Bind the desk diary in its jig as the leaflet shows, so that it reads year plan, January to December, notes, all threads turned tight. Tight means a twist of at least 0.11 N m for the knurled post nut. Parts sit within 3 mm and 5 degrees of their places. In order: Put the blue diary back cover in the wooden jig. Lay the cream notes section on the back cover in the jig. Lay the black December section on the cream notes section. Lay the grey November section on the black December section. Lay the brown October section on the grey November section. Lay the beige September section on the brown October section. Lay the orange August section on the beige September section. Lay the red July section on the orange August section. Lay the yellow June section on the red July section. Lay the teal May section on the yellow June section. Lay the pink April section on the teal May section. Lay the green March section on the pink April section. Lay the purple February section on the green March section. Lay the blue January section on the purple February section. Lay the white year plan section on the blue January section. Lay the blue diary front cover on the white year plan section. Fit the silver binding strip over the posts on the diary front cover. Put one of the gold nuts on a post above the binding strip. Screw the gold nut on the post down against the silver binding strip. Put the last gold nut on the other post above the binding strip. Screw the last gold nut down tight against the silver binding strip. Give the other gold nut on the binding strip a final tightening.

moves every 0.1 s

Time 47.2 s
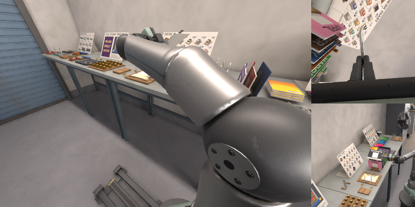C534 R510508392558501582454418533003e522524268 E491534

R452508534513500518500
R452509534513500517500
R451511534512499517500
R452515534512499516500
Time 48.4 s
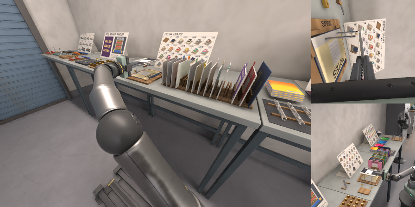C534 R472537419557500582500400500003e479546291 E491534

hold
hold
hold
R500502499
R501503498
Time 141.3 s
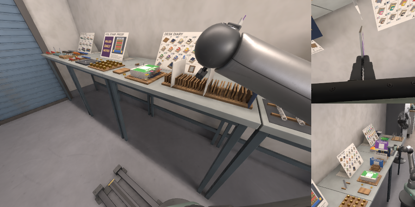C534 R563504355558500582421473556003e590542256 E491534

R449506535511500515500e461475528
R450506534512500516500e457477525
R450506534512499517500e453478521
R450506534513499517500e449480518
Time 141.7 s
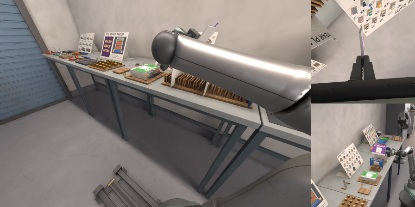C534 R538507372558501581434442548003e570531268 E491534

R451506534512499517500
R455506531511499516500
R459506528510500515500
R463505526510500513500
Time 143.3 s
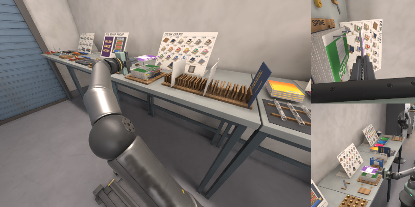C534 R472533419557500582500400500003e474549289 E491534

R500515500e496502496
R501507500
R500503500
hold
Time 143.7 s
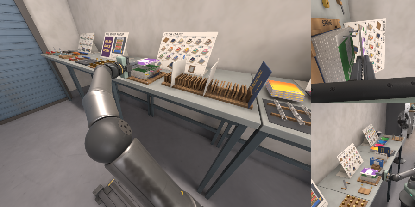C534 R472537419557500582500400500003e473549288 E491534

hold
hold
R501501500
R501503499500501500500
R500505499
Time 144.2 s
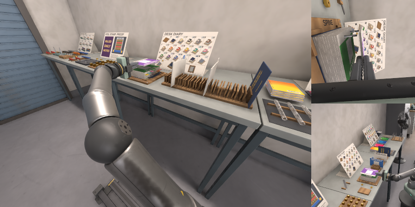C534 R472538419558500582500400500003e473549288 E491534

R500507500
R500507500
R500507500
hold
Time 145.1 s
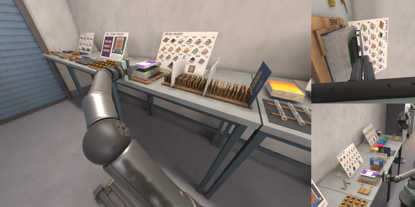C534 R472542419558500581500400500003e472550288 E491534

R500504500500500500510
R500503500500500500509
hold
hold
R500500499
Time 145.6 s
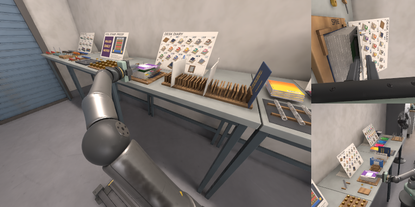C534 R472543419558500582500400500012e472550287 E491534

R500500490
R501499479
R503497473
R506497474
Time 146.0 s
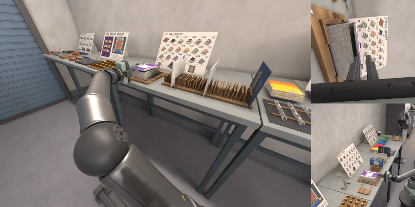C534 R472542411558500582500400500012e474546280 E491534

R505498484
R502499495e511491499
Re515490506
Re515491507
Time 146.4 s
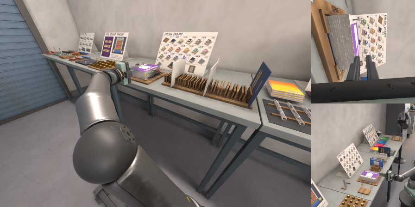C534 R474542407558500582500400500012e479542277 E491534

R500501499499500498504e514492506
R505500496495500493500e516490502
R511500492491500487500
R519501486487500482500
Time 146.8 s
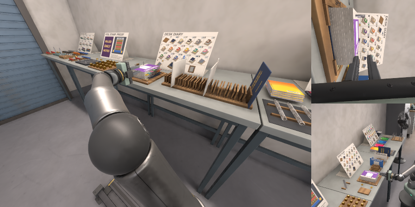C534 R476542405558500582490401507016e485538278 E491534

R525502482485500479500
R530501480484500477500
R530502480483500476500
R530502480483500477500
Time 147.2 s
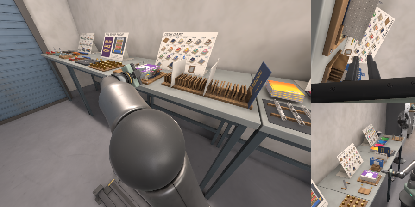C534 R486542398557500582461412527016e499530271 E491534

R530502480483501476500
R530502480483501476500
R529502480483500477500
R530502479484500477500
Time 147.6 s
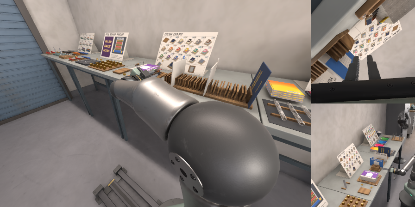C534 R501543387557500582431446548016e519524267 E491534

R530502479484501477500
R530502480484501477500
R527502482484500478500
R522501486488500483500
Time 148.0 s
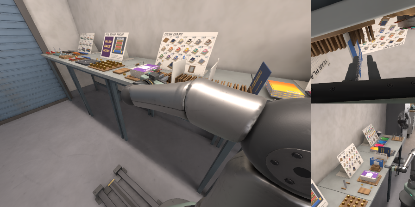C534 R512544379557500582419481556016e541524267 E491534

R515500490492501488500e525504501
R507500495496501494500
R502500498498501498500
R501500500
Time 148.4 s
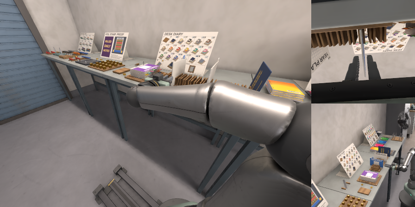C534 R518544376558500582418500558016e548524267 E491534

R501500500500500500500
hold
R500500500
hold
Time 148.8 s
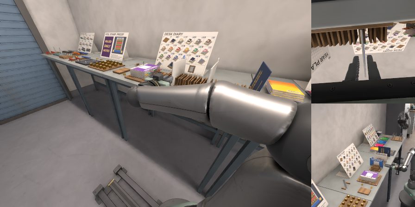C534 R518544376558500582418500558016e548525267 E491534

hold
R504500506
R510500515
R512500518
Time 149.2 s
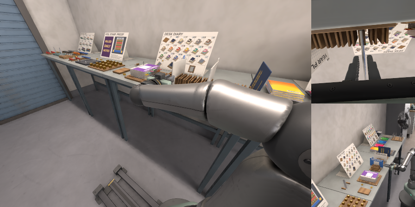C534 R521544380558500582418500558016e547524267 E491534

R510500515
R506500509
hold
hold
R500500500500500500484
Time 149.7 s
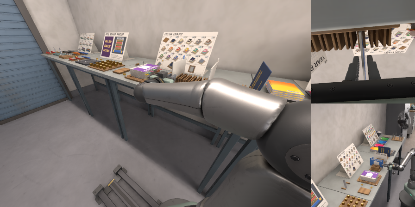C534 R523544383558500582418500558016e545524267 E491534

hold
hold
hold
hold
hold
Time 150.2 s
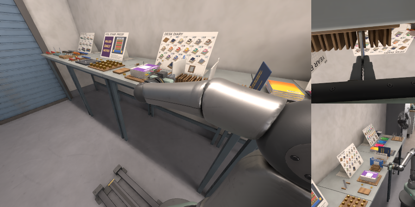C534 R523544383558500582418500558003e545524267 E491534

R500488500
R500473500
R500457500e511501501
R499447500501500501500e508501502
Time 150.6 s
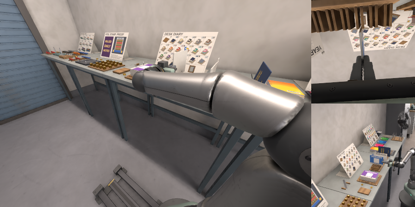C534 R523533383558501582418500558003e548524267 E491534

R494448504506500507500e493499501
R486457509511500513500e476497501
R476476516514500518500
R469494521516500521500
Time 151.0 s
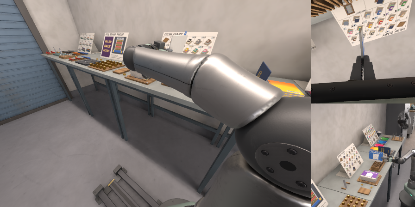C534 R515516389558501581422472556003e537523267 E491534

R466505522517500522500
R468509522517499523500
R470511522517499524500
R470512521517500524500
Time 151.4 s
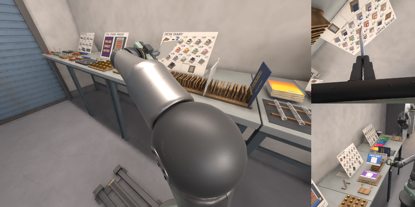C534 R501519398558500582439434543003e511526269 E491534

R470512521517500524500
R470512521517500524500
R469511521517500524500
R467512522517499523500
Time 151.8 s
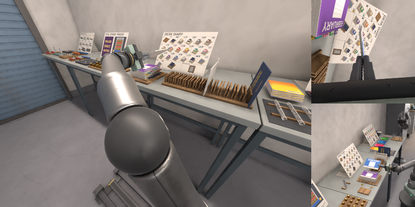C534 R488524408558500581469408523003e493533277 E491534

R467514524516499522500
R466516524515500521500e467527525
R469519521512500517500
R475520517509499511500
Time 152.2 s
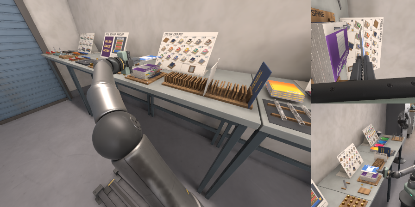C534 R474532417558501582497400503003e479544287 E491534

R487517510505500505500
R495514503
R500509500500500500500
R500504499
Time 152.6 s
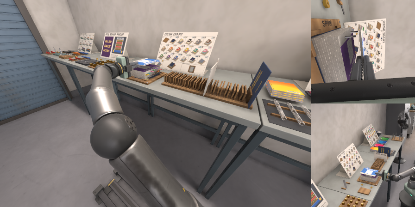C534 R472538419558500582500400500003e476548290 E491534

hold
hold
hold
R501502500
R502504500
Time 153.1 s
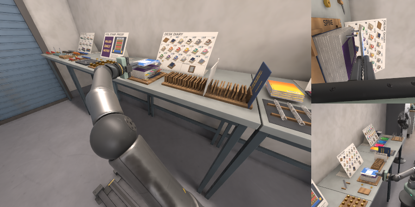C534 R472538419558500582500400500003e476548289 E491534

R501505500
R500505500
R500507500
R500507500
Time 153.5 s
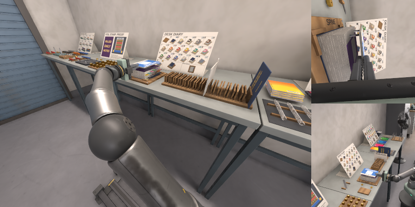C534 R472541419557500582500400500003e476548289 E491534

R500506500
R500502500500500500500
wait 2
R500500500
R500501500500500500510
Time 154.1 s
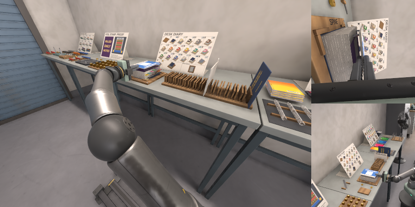C534 R472542419558500582500400500003e475548288 E491534

R500501500500500500509
R500501500
hold
R500500498
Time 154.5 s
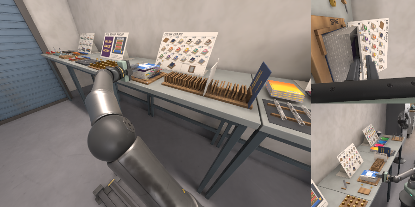C534 R472542419558500582500400500012e475548288 E491534

R500500489
R501499478e503491478
R503497472e506487472
R507496471499500499504
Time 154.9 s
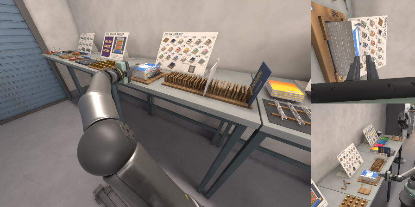C534 R473542411557500582500400500012e477544280 E491534

R513498477496500495500
R518500483493500490500
R529500480490501485500
R539501472487501482500
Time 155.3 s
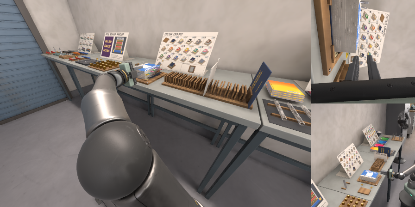C534 R483541399557500582482402512016e486536271 E491534

R545501469486500480500e550474476
R545502470486500480500
R539502474487501482500
R534502478489501485500
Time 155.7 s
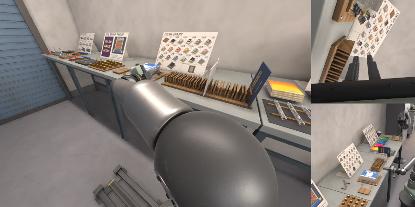C534 R501542387557500582455416531016e512525263 E491534

R530503479490501486500
R534503478489501485500e585501526
R538502475488501483500e576508514
R544499471488501481500
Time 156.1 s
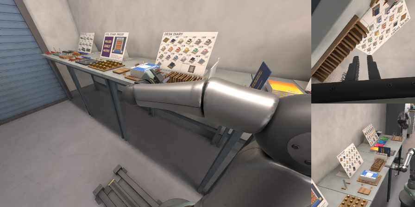C534 R516543376557501582437436544016e548525272 E491534

R545499469487501480500
R547499468486501479500
R547500467486501479500e558523483
R547501468486501479500e553526479
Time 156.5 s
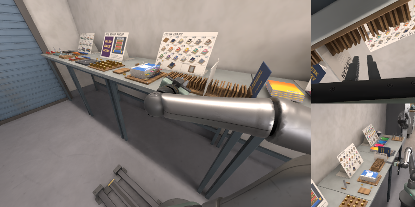C534 R536544362556500583422469554016e577534268 E491534

R546501469486501479500e547527472
R540500473488502482500e537525472
R531500479491502487500e526520477
R519500487494501492500
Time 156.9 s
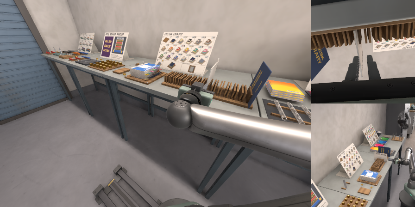C534 R550544352557500582418496557016e594545257 E491534

R509500494
hold
hold
R507500509
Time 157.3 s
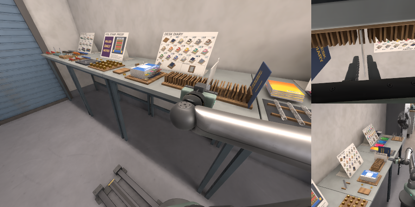C534 R553544351557500582418500557016e595547255 E491534

R514500518
R513500518e503502503
R509500513e502502504
R505500507e501501502
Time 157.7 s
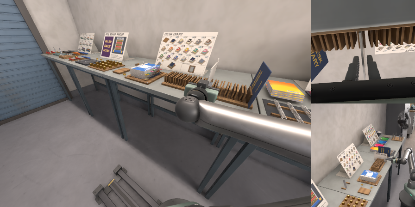C534 R558544358558500582418499558016e596547256 E491534

hold
hold
R500500500500500499484
hold
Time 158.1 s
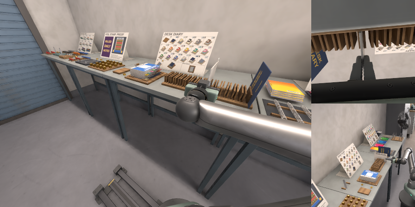C534 R558544358558500582418500558004e596547256 E491534

hold
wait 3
R500487500
R500473500e498498500
R500459500e496497502
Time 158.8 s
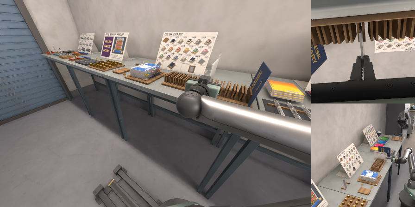C534 R558539358558500582418500558003e596547256 E491534

R498453501e492493502
R490462506501500501500e485487507
R481478513503500504500e480484513
R469491522507500508500e471480520
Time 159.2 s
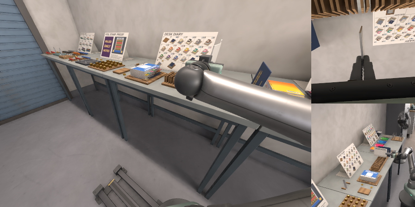C534 R554523361558501582418497558003e589542259 E491534

R459500528510500512500e463477525
R454504531512500516500e457476526
R455505530513499519500e454478523
R457504530514499520500e452481518
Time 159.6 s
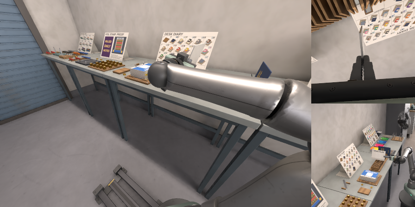C534 R535524375558500581423468555003e571532270 E491534

R458504529515499520500e447483513
R458505528515500521500e441485507
R460505527514500521500
R468503522512499517500
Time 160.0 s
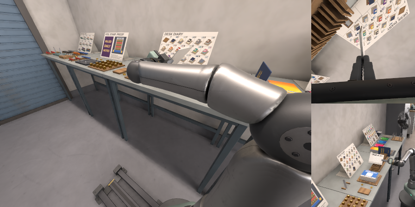C534 R519526386558501581436438546003e543524272 E491534

R476500516510499513500
R480501514509499512500e424503477
R475501515510499513500e432510490
R471504523511500517500
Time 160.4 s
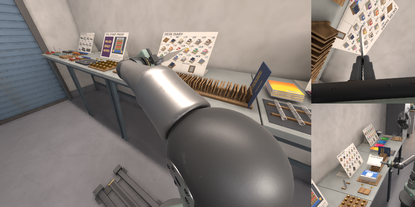C534 R507526394558500582453418533003e511525264 E491534

R461505527513500520500
R458506531514500520500
R457506532514499519500
R456507532513499518500
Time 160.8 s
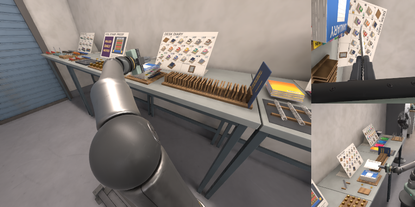C534 R488528407558500582481403514003e487536275 E491534

R458509531512500516500
R464514527509500512500
R474516520505499507500
R487515510503499503500e488513508
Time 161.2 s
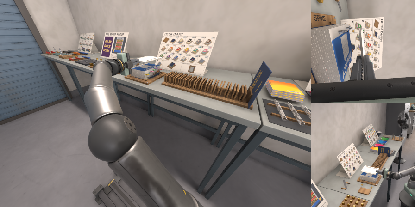C534 R473534418558500582499400501003e476548289 E491534

R496513503e492506499
R499507500e497502497
R501503500e499500499
Re500500499
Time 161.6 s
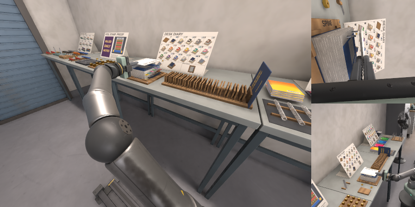C534 R472537419557500582500400500003e473549288 E491534

hold
hold
R500501499
R500503499
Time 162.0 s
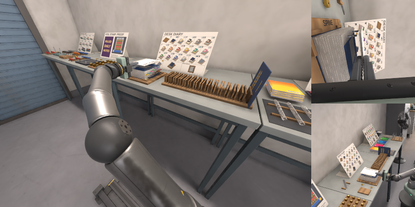C534 R472538419557500582500400500003e473549288 E491534

R500505500
R500506500
R500507500
R500507500
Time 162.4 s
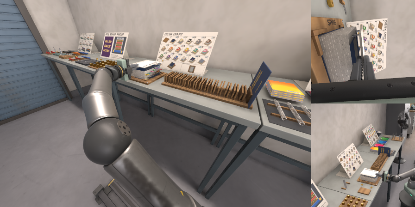C534 R472541419557500582500400500003e473549288 E491534

hold
R500501500
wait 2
R500499500
R500498500500500500510
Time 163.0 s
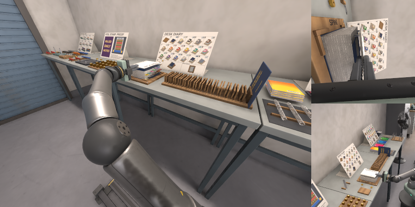C534 R472541419557500582500400500003e473550287 E491534

R500499500500500500509
hold
R500500500
R500500499
